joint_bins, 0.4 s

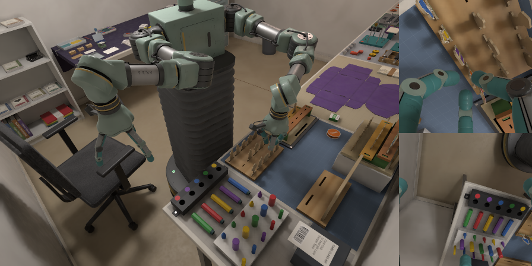R joints 94 -8 72 99 31 138 -55, 429 -457 307, 0 0 -100, 0 100 0, 142, tips 0 -82 147, 71 41 147, -71 41 147. L joints 84 14 -94 79 -123 102 -134, 533 34 111, -6 -1 -100, -97 -22 6, 18, tips 0 17 147, 15 -9 146, -15 -9 146. Torso joints 400. Base. Camera 947 -486 781, -65 34 -68, 53 84 -9

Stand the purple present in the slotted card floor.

128 128 128 128 128 128 128 255 128 128 128 128 128 128 128 128 128 110 120 129 111 118 118 125 34 128 128 128 128 128 128 128 128 128 128 128 128 128
